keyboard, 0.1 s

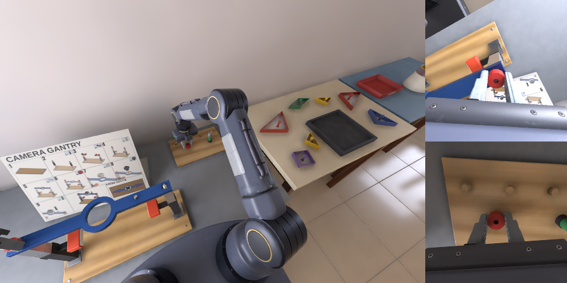R -132 720 556, 0 100 0, 85 0 53, 29. L -493 487 66, 0 100 1, -99 0 10, 27. Base. Camera 759, 0 78 62, 100 0 0

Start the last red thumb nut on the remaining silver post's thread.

R> r19 s9 q3 x29 L> x26
